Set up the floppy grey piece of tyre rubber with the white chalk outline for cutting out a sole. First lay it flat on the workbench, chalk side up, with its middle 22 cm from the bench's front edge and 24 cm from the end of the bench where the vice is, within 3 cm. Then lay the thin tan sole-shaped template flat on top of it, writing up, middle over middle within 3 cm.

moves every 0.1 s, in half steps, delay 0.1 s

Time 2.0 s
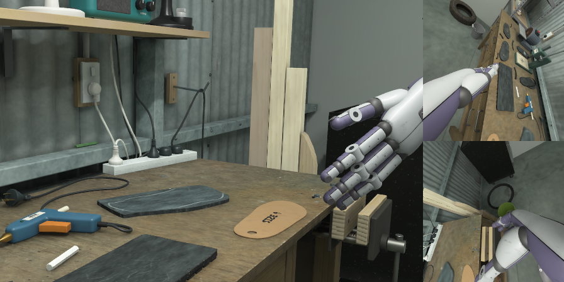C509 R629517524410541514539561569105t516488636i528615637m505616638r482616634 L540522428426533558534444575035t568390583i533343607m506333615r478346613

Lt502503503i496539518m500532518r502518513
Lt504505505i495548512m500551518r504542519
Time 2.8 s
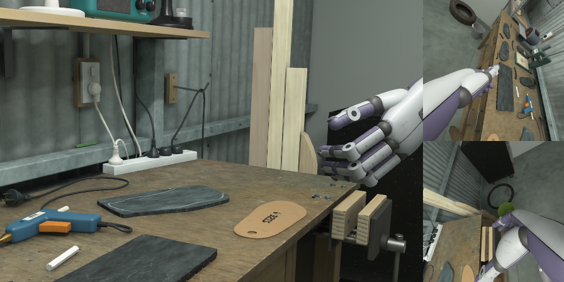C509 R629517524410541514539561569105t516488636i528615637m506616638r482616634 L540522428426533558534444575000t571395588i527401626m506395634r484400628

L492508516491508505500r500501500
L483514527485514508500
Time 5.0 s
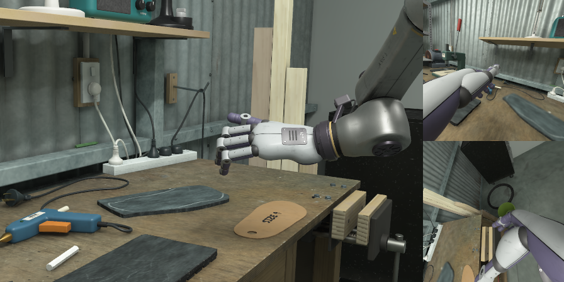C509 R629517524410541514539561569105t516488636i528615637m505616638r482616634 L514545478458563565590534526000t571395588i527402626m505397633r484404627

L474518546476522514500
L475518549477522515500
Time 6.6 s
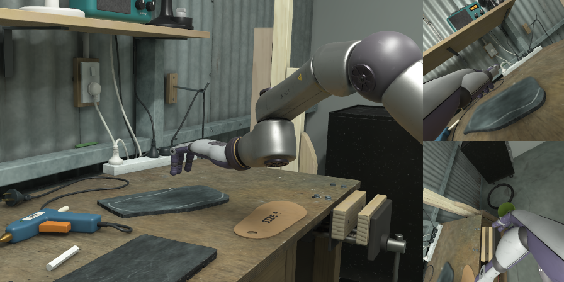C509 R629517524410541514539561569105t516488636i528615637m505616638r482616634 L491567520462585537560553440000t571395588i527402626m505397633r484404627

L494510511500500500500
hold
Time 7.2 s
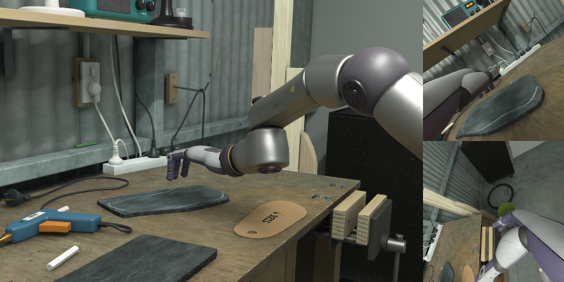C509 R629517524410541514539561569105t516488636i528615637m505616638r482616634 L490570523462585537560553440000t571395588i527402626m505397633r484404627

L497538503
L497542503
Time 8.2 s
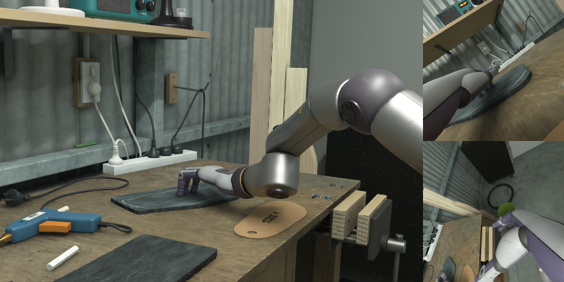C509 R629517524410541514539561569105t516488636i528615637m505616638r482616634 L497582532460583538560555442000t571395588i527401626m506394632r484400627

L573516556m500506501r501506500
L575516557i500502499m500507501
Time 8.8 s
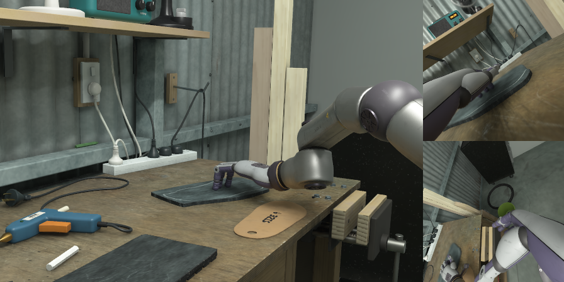C509 R629517524410541514539561569105t516488636i528615637m506616638r482616634 L517582549460583538560556443000t571395588i527403625m506395633r484402627

L573518556
L572518554m500509501r501506500
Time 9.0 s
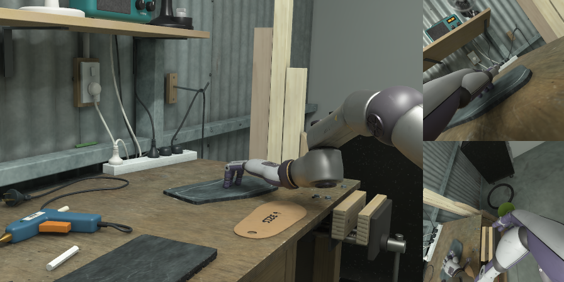C509 R629517524410541514539561569105t516488636i528615637m506616638r482616634 L523582555460583539560556443000t571395588i527403625m506395633r484403627

L564518545
L553520536m500509500
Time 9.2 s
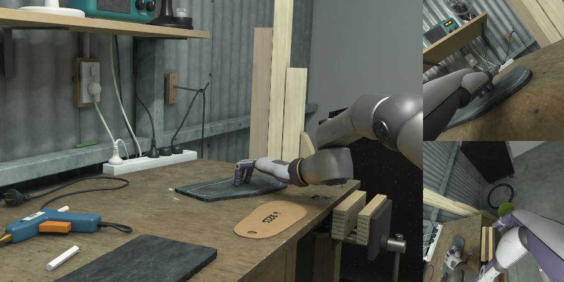C509 R629517524410541514539561569105t516488636i528615637m506616638r482616634 L529582560460583539560556443000t571395588i527402626m506396633r484404627

L535520524
L523520514
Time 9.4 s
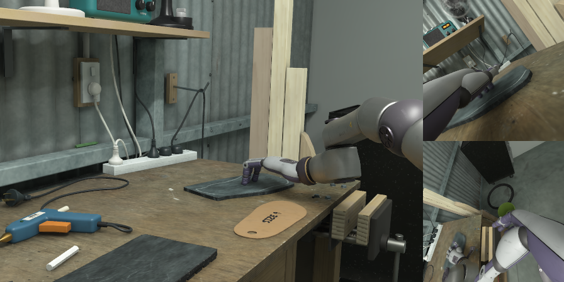C509 R629517524410541514539561569105t516488636i528615637m505616638r482616634 L534582563459583539560556443000t571395588i527402626m505396633r484404627

L516520506m500509500
hold
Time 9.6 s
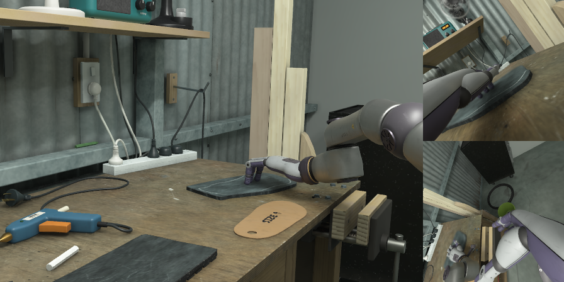C509 R629517524410541514539561569105t516488636i528615637m506616638r482616634 L535582564459583539560556443000t571395588i527402626m506397633r484405627

hold
L515504504
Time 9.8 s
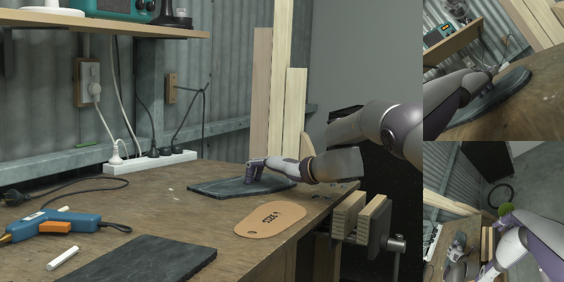C509 R629517524410541514539561569105t516488636i528615637m505616638r482616634 L535582564460583539560556443000t571395588i527402626m505397633r484404627

L515480504
L509456492497500497500r500503500
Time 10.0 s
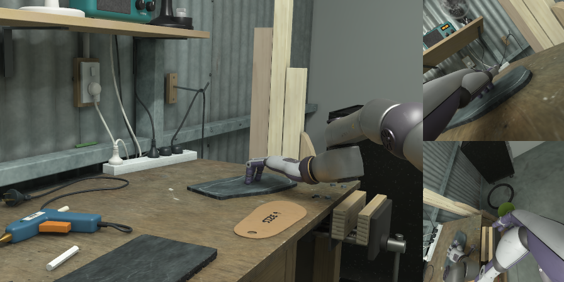C509 R629517524410541514539561569105t516488636i528615637m505616638r482616634 L536581565460583539560556442000t571395588i527402626m505397633r484405627

L496436473498494499500m500502500r500498500
R500500500 L488448446497488497500m500494500r500496500
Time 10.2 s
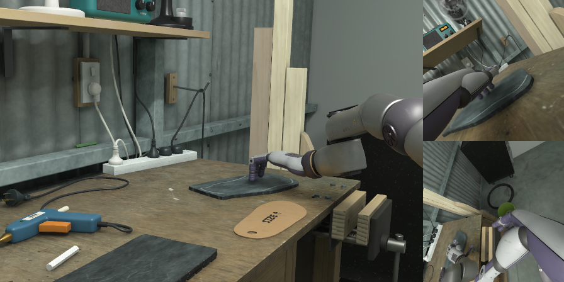C509 R629517524410541514539561569105t516488636i528615637m505616638r482616634 L537577564461584538560555442000t571395588i527402626m505405633r484409627

L482478418498480496500m500493500r500496500
L479498402498474496500m500494500
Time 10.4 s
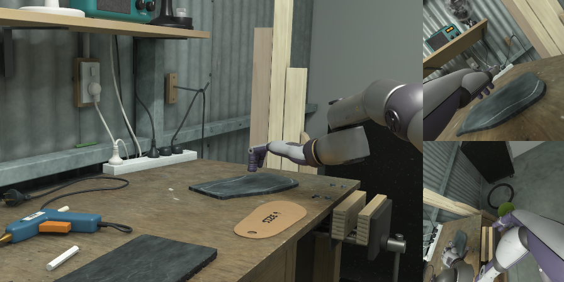C509 R629517524410541514539561569105t516488636i528615637m506616638r482616634 L535571559460584536563554444000t571395588i527402626m505403633r484406627

L478506398497472497500
L476508397495472496500
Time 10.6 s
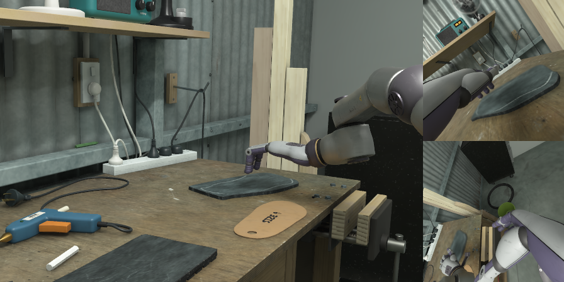C509 R629517524410541514539561569105t516488636i528615637m506616638r482616634 L533571548458585532569553450000t571395588i527402626m506399633r484405627

L477510396495472496500
L478512398497472497500
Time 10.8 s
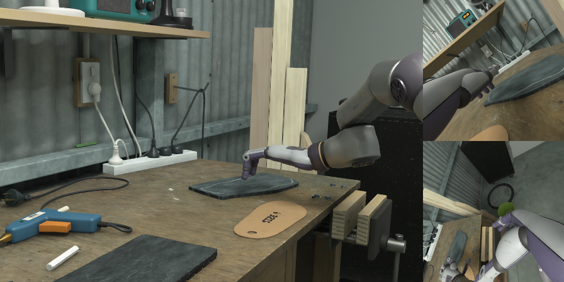C509 R629517524410541514539561569105t516488636i528615637m505616638r482616634 L530571537456586527574552457000t571395588i527402626m506398633r484404627

L478516404497474497500
L481526422497480497500
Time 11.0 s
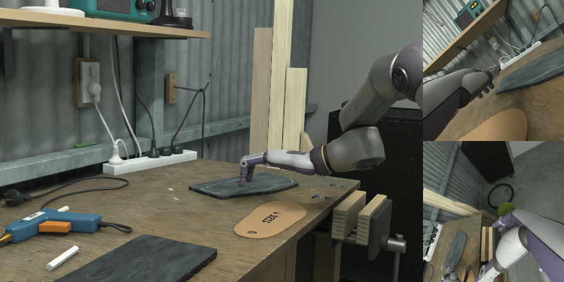C509 R629517524410541514539561569105t516488636i528615637m506616638r482616634 L528572525454586522578551464000t571395588i527402626m505398633r484404627

L488540446497488497500
L493546465498494499500
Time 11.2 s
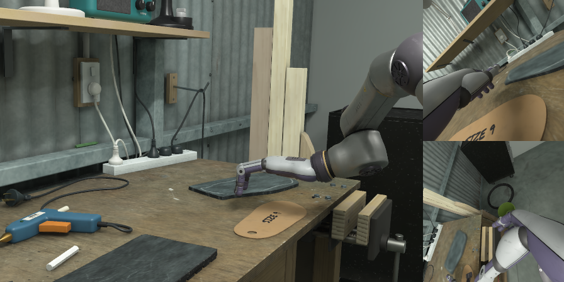C509 R629517524410541514539561569105t516488636i528615637m505616638r482616634 L526575516454587518581550470000t571395588i527402626m505398633r484404627

L495542481
L498528490
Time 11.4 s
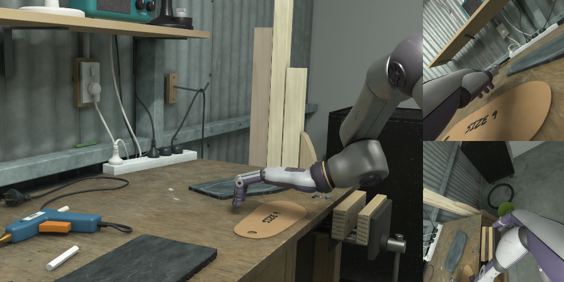C509 R629517524410541514539561569105t516488636i528615637m506616638r482616634 L525580512454587517582549472000t571395588i527402626m505398633r484404627

L500512497
hold
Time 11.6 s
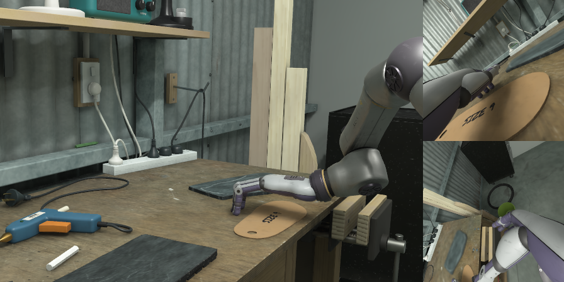C509 R629517524410541514539561569105t516488636i528615637m506616638r482616634 L524583511453587517582550472000t571395588i527402626m506396633r484404627

hold
L514506493m500502500
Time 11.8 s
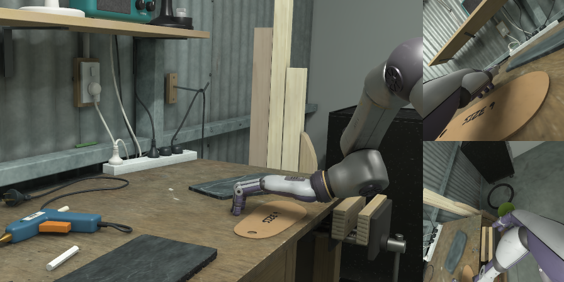C509 R629517524410541514539561569105t516488636i528615637m506616638r482616634 L525583511453587516582550472000t571395588i527402626m506396633r484404627

L526506488498500496500m500503500
L533504486498502496500
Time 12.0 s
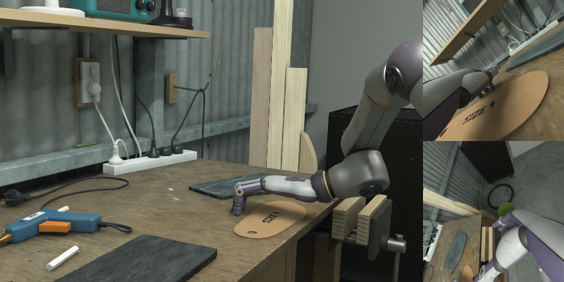C509 R629517524410541514539561569105t516488636i528615637m506616638r482616634 L525583510453587516582550472000t571395588i527402626m505394633r484404627

L534504484498504496500m500505501
L534504484500506497500m500506501
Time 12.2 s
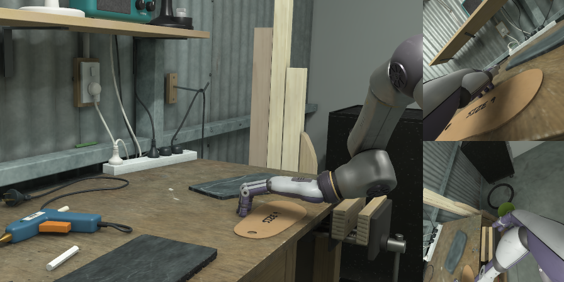C509 R629517524410541514539561569105t516488636i528615637m505616638r482616634 L529583509453587516582549471000t571395588i527402626m506394633r484403627

L534504484500506497500m500507501
L534506484498504496500r500501501
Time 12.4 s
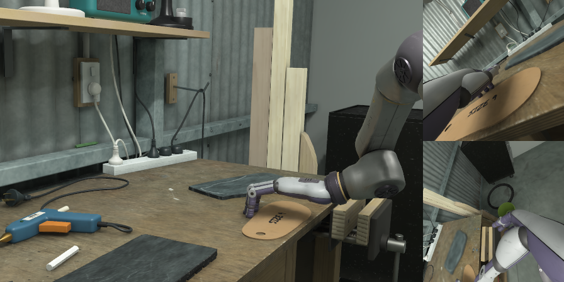C509 R629517524410541514539561569105t516488636i528615637m505616638r482616634 L532583507454587517582549470000t571395588i527402626m506394633r484403627

L534506484498504496500m500508500
L532506483498506496500m500509500
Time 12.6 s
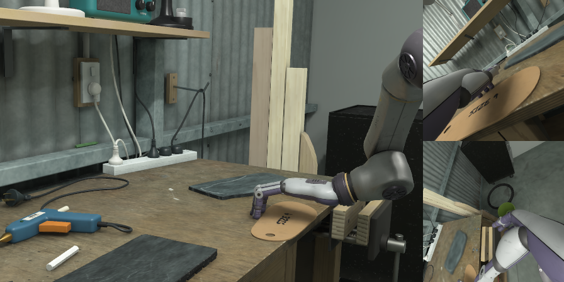C509 R629517524410541514539561569105t516488636i528615637m505616638r482616634 L536583505455587518581549468000t571395588i527402626m506394633r484403627

L528502485498506496500m500510500
L518484491r500502500
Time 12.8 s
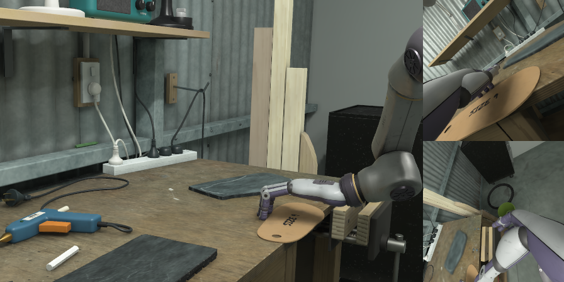C509 R629517524410541514539561569105t516488636i528615637m505616638r482616634 L539583504455588519581548466000t571395588i527402626m506394633r484403628

L509464495500502500500m500509499
R498500499 L520450483505504507500m500503499r500500499
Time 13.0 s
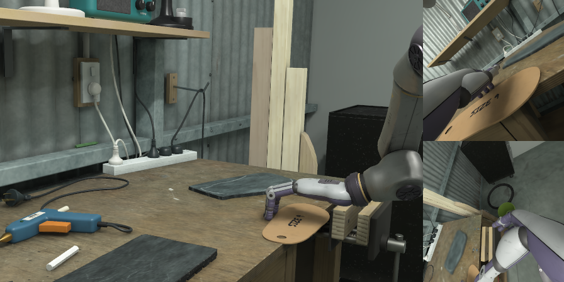C509 R629517524410541514539561569105t516488636i528615637m505616638r482616634 L541581502456588519581548465000t571395588i527402626m505400634r484404628

L541446466508506515500m500496500
R500500500 L557450456509510520500m500494500
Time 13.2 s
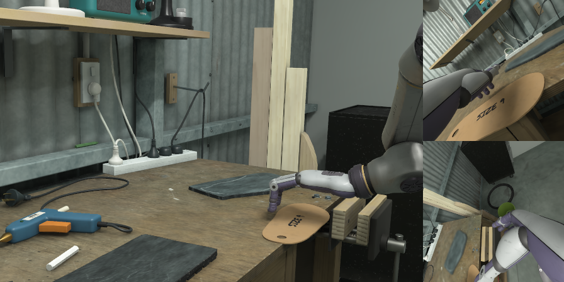C509 R629517524410541514539561569105t516488636i528615637m506616638r482616634 L543576501455587521579550465000t571395588i527402626m505404633r484405628

L561458452509512523500
L553466458509510520500m500497500
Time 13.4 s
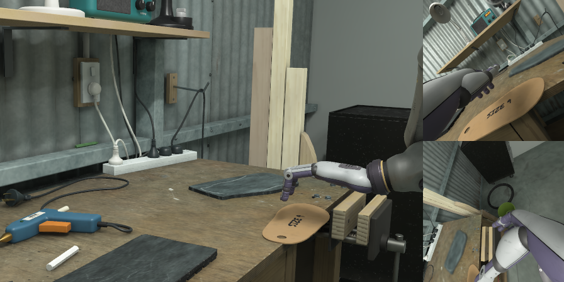C509 R629517524410541514539561569105t516488636i528615637m506616638r482616634 L548570496449582526574557464000t571395588i527402626m505400633r484404627

L537478471507506514500
L520488485505502507500
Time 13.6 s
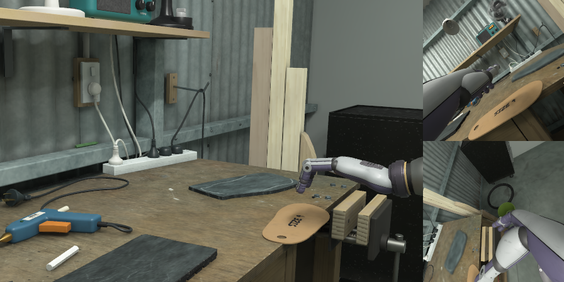C509 R629517524410541514539561569105t516488636i528615637m505616638r482616634 L554566492444577531567564463000t571395588i527402626m506398633r484404627

L507496495
hold
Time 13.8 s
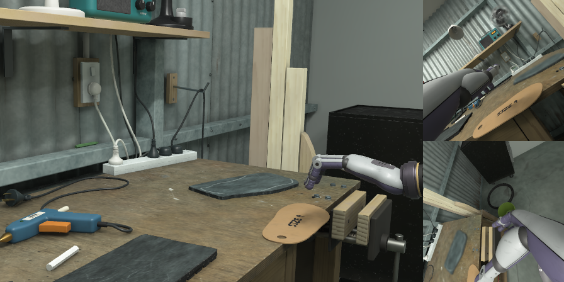C509 R629517524410541514539561569105t516488636i528615637m505616638r482616634 L557564490442574534565567464000t571395588i527402626m506397633r484404627

hold
hold
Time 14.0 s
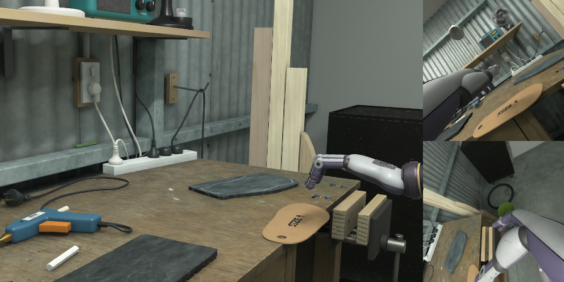C509 R629517524410541514539561569105t516488636i528615637m506616638r482616634 L557564490442574533565567464000t571395588i527402626m506397633r484404627

Lt508510506i500498504
Lt512540526i500492509m500496502r500497502
Lt494574544i501482509m500494503r499490505
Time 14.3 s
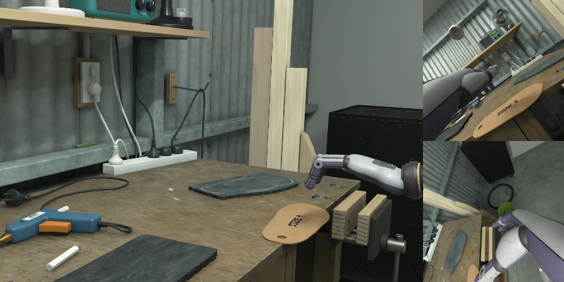C509 R629517524410541514539561569105t516488636i528615637m505616638r482616634 L557564490442574533565567464000t573397589i527401627m506397633r484404627

Lt453596542i502481505m500490504r499488506
Lt441579524i500495503m500493502r499489505
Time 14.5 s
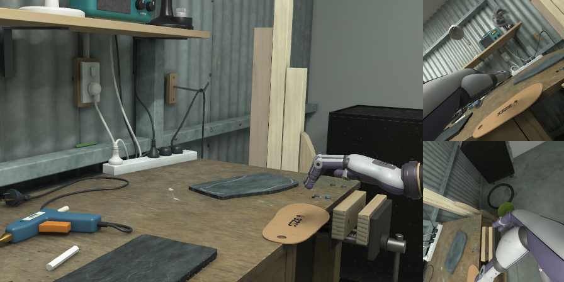C509 R629517524410541514539561569105t516488636i528615637m505616638r482616634 L557564490442574533565567464021t582431613i528392635m506394635r484400629

Lt451546506m500493502r499489502
Lt476521497i500503501
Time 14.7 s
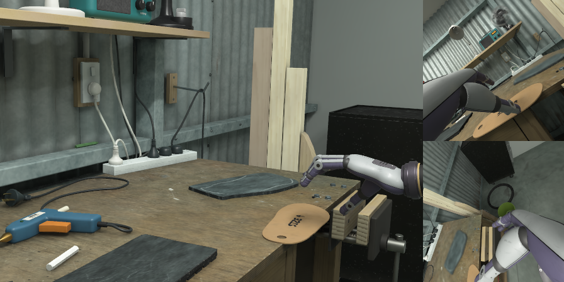C509 R629517524410541514539561569105t516488636i528615637m506616638r482616634 L557564490442574533565567464089t543491639i529382636m505388637r483392633

Lt490509498
L499504502t495500500i500504501m500504500r500504500
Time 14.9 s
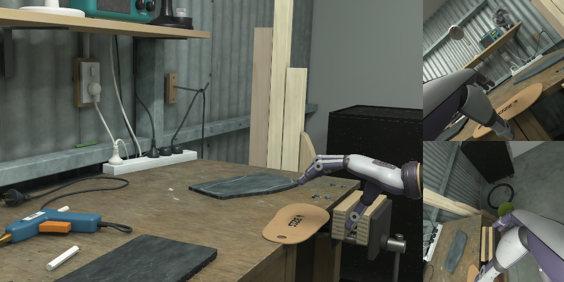C509 R629517524410541514539561569105t516488636i528615637m505616638r482616634 L557564490442574533565567464105t522508637i528386638m505384638r482385634

L498518509500496500500t497496501i499507501m500510500
L497532519500490500500t498491501i499509501m500512500r501507500
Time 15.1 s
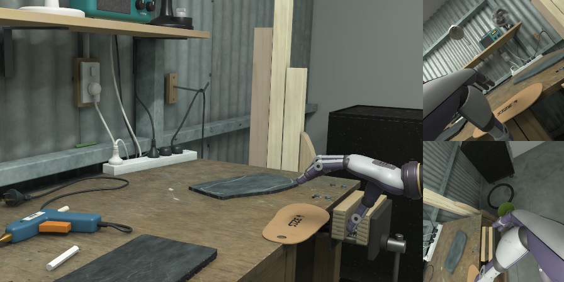C509 R629517524410541514539561569105t516488636i528615637m506616638r482616634 L557565490442574533565567464105t518511636i528386637m505385638r482385634

L496542523499488502500t500487500i499511500m500512500r501510500
L494544523500488500500i499510500m500512500r501512500
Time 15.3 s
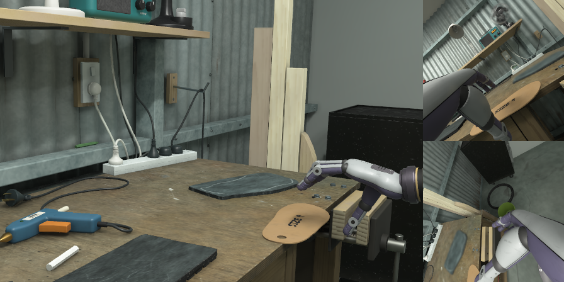C509 R629517524410541514539561569105t516488636i528615637m505616638r482616634 L556568492441574531566567466097t517506637i528393639m506393638r483390634

L489536519500490500500t500492499i499510499m500512500r501512500
L483524514500494500500t500490500i499510500m500512500r501512500
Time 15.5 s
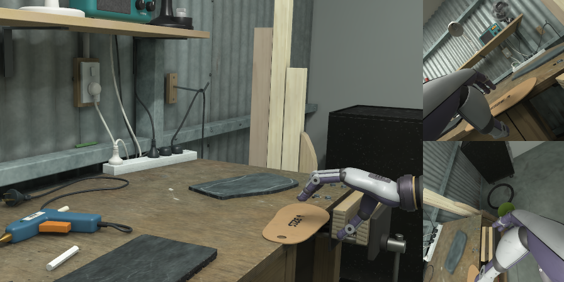C509 R629517524410541514539561569105t516488636i528615637m506616638r482616634 L556573494439574528567567469081t517497637i527400638m506400638r484397634

L483514512t500487500i499510500m500512500r501512500
L485508508t500488500i499512500m500512500r501512500
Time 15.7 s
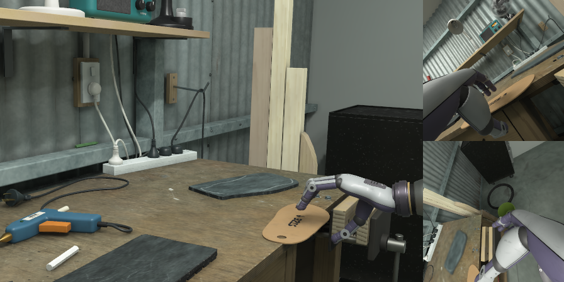C509 R629517524410541514539561569105t516488636i528615637m505616638r482616634 L554576496438574527568567471070t517493637i526406638m505408638r484404634

L491504505t500490500i499511500m500512500r501512500
Lt500491500i499512500m500513500r501512500
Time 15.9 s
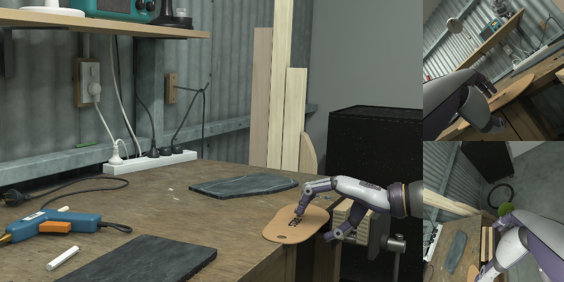C509 R629517524410541514539561569105t516488636i528615637m506616638r482616634 L552577497438574527568567471054t517485637i526412638m505415638r485412634

Lt500491500i499512500m500506500r501512500
Lt500497500i499506500m500506500r500505500
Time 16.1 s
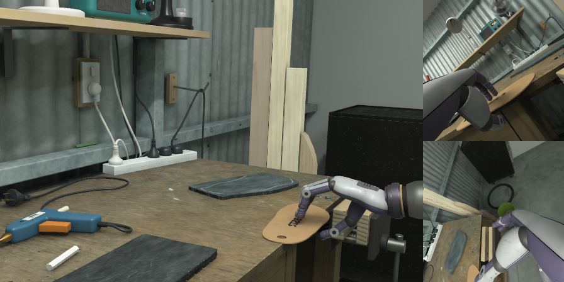C509 R629517524410541514539561569105t516488636i528615637m506616638r482616634 L552577497439574527568567471041t517480637i525420638m506423638r486420634

Lt500497500i499507500m500506500r500506500
Lt500496500i499506500r500505500
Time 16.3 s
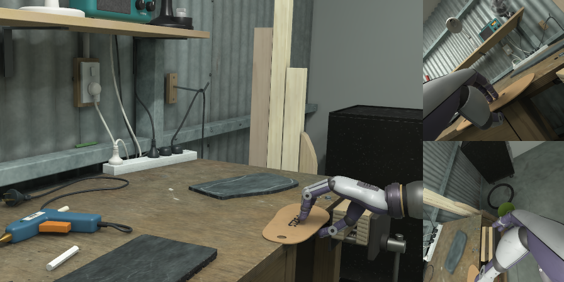C509 R629517524410541514539561569105t516488636i528615637m505616638r482616634 L552577497439574527568567471032t517475637i524426638m505426638r486426634

Lt500495500i499507500m500506500r500506500
Lt500495500i499507500m500506500r500506500
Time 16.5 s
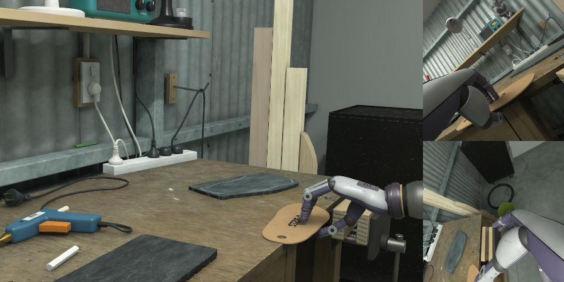C509 R629517524410541514539561569105t516488636i528615637m506616638r482616634 L552577497439574527568567471027t517474637i524430638m505431638r486428634

Lt500494500i499507500m500506500r500505500
Lt500494500m500501500r500506500
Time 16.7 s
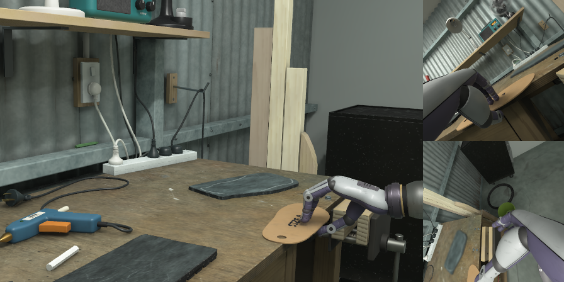C509 R629517524410541514539561569105t516488636i528615637m505616638r482616634 L552577497439574527568567471020t517471637i524434638m505434638r487432634

Lt500497500i500501499m500500499r500506500
Lt500493498i500506498m500504498r501508500
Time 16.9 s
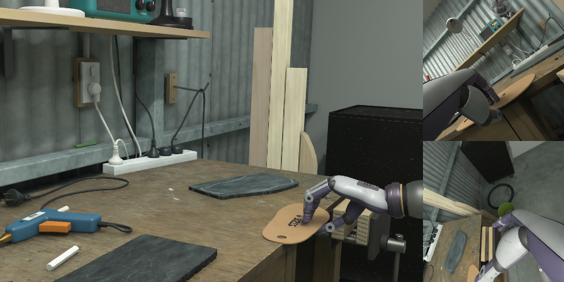C509 R629517524410541514539561569105t516488636i528615637m505616638r482616634 L552576497438574527568567471016t517469637i524436639m506435639r487435634

Lt500491497i499508497m500505498
L498498499t500490497i499509497m500506498r500502499
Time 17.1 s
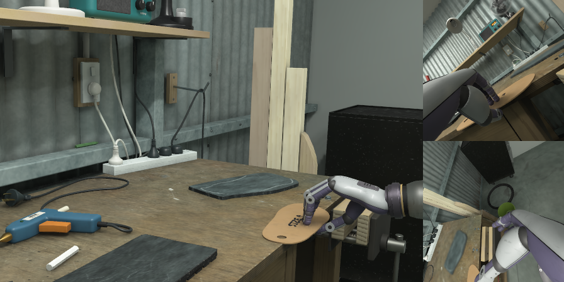C509 R629517524410541514539561569105t516488636i528615637m506616638r482616634 L552577497438574527568567471016t517468637i524436639m506435638r487439634

L497484500t501489497r500503499
L493466502t501488497r500503498
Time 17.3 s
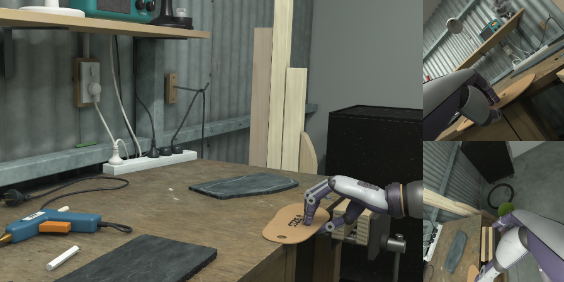C509 R629517524410541514539561569105t516488636i528615637m506616638r482616634 L552576497438574527568567471013t517467637i523438638m506437638r488441635

L489454507t501489497i499507498
L485448508t500491498i499507498r500503499
